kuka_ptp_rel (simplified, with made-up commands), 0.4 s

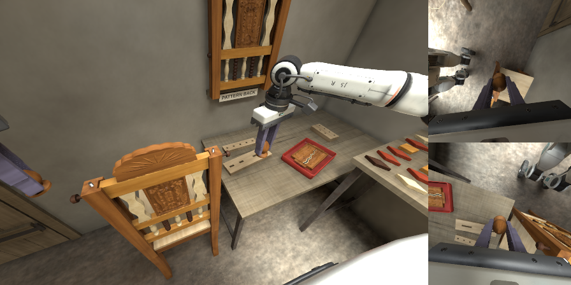R joints 100 61 -97 100 -85 91 -153, 463 -326 316, 1 0 -100, -22 98 0, 35. L joints 129 48 -120 97 -64 88 161, 463 269 413, 0 -1 -100, 87 49 -1, 35. Torso joints 367. Base. Head -20 41. Camera 149 -29 694, 71 -26 -66, -34 -94 0

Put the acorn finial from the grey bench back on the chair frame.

R: PTP_REL {A1 7.67, A2 -6.46, A3 3.92, A4 -3.32, A5 6.56, A6 9.01, A7 -9.25}
R: GRIP(24.5)
L: PTP_REL {A1 -0.43, A2 -1.00, A3 0.27, A4 0.00, A5 0.20, A6 -0.49, A7 0.88}
L: GRIP(24.4)
SET_torso({t1 1.5})
